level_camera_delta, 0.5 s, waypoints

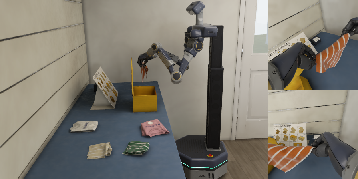R 51 478 2443, -40 66 -64, -92 -30 26, 0, tips 14 42 125, 21 53 126, 3 49 126, -13 47 121, -27 49 110. L 57 444 2230, -7 94 34, 92 19 -34, 1, tips 15 -42 122, 21 -57 124, 4 -57 124, -12 -54 121, -28 -56 109. Base. Camera 728, -1 29 96, 100 4 0

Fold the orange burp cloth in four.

R505459503529486488500t502515495i499489496m501496498r500500500 L499538506510503495499t501495499i500505498m500501499r500499500l500500500 B500500500
